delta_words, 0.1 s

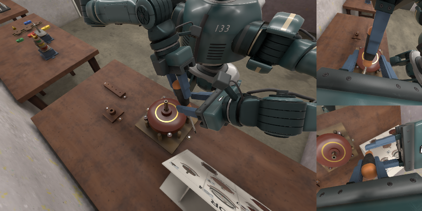R 41 321 263, 29 88 -37, 60 -47 -65, 29. L 57 343 244, -64 53 55, 68 6 73, 54. Base. Camera 623, -7 82 57, 100 8 0

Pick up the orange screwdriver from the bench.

R right 0 tipaway 0 close 29 L right 15 up 12 near 12 tipaway 0 B500500500
